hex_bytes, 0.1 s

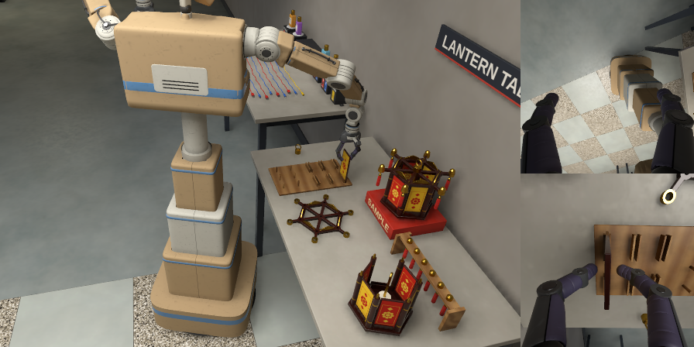R 414 1100 1530, -1 100 0, -98 0 -21, 25, tips 0 -21 146, 0 20 147. L -475 686 1815, 0 100 0, 99 0 -13, 126, tips 0 75 146, 0 -74 147. Base. Camera 1231, 1 62 79, 100 -2 0

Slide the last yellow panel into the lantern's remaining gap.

800800800800800800D1B80081A8008007D9800800800800800800800000800800800800800800800800800
